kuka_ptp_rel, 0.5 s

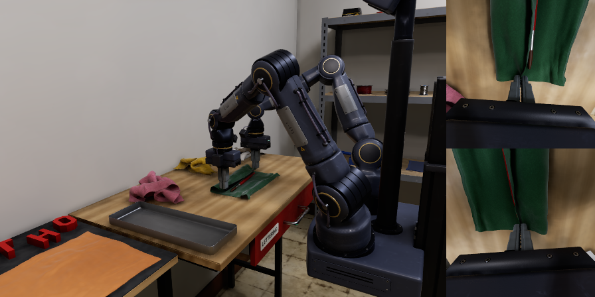R joints -12 29 5 95 -24 64 -63, 469 -139 836, 0 0 -100, 100 2 0, 2. L joints -19 30 -2 96 -21 62 -60, 462 116 835, 0 0 -100, -100 -2 0, 2. Torso joints 359. Base. Camera -106 1013 1219, 52 -82 -24, -85 -53 -3

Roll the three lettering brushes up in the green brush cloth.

R: PTP_REL {A1 -0.41, A2 -2.22, A3 0.21, A4 2.72, A5 0.10, A6 -0.26, A7 0.77}
R: GRIP(2.8)
L: PTP_REL {A1 -0.99, A2 -2.93, A3 0.25, A4 4.01, A5 -0.17, A6 -0.61, A7 1.54}
L: GRIP(3.0)
